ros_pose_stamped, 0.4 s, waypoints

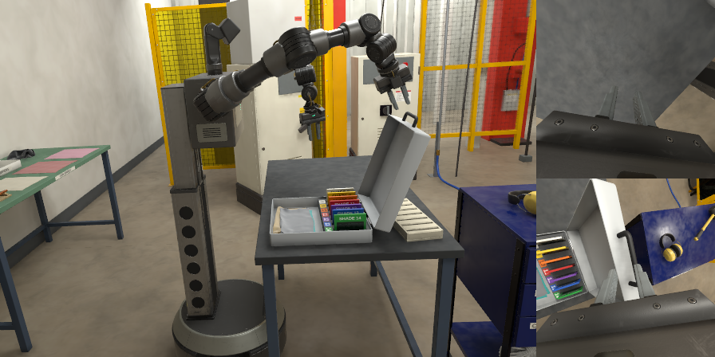R 732 -295 447, 40 21 -89, 91 0 40, 31. L 461 159 242, 8 1 -100, -96 -26 -8, 28. Base. Camera 340 -1725 662, -5 95 -31, 100 4 -6
right_pose: {position: {x: 0.7316, y: -0.2954, z: 0.4470}, orientation: {x: 0.673, y: 0.703, z: 0.219, w: 0.071}}
right_gripper: {position: 0.0306}
left_pose: {position: {x: 0.4608, y: 0.1589, z: 0.2422}, orientation: {x: -0.793, y: 0.608, z: -0.031, w: 0.027}}
left_gripper: {position: 0.0279}
base: {forward: 0.0000, left: 0.0000, turn_left: 0.000}

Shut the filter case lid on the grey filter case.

right_pose: {position: {x: 0.7487, y: -0.3011, z: 0.4517}, orientation: {x: 0.671, y: 0.702, z: 0.224, w: 0.079}}
left_pose: {position: {x: 0.4607, y: 0.1591, z: 0.2421}, orientation: {x: -0.793, y: 0.608, z: -0.031, w: 0.027}}
